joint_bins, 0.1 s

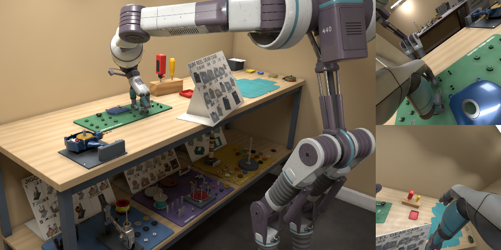R joints 119 21 -62 112 70 -114 81, 597 68 567, 0 0 -100, 100 0 0, 119, tips 21 -14 152, 30 130 154, 6 130 155. L joints 102 53 -113 71 -63 92 32, 614 479 8, -2 0 -100, 94 34 -2, 11, tips 24 -36 133, 26 -81 135, 8 -54 93. Torso joints 499. Base. Camera -923 989 584, 83 -42 -37, -44 -90 3

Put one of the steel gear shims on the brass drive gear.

128 128 128 128 128 128 128 255 128 128 128 128 128 128 128 128 128 127 128 128 127 128 128 128 23 128 128 128 128 128 128 128 128 128 128 128 128 128
